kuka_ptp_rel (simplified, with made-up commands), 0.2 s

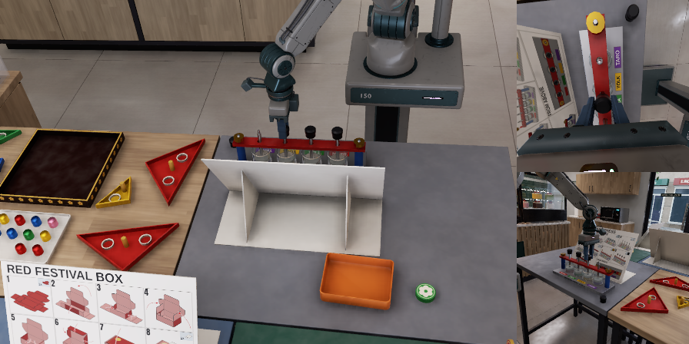R joints 11 29 -30 108 19 48 39, 457 -270 144, 0 0 -100, -100 -2 0, 29. Torso joints 527. Base. Camera 1676 6 1202, -69 -21 -69, -19 98 -10

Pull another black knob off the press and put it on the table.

GRIP(0.0)
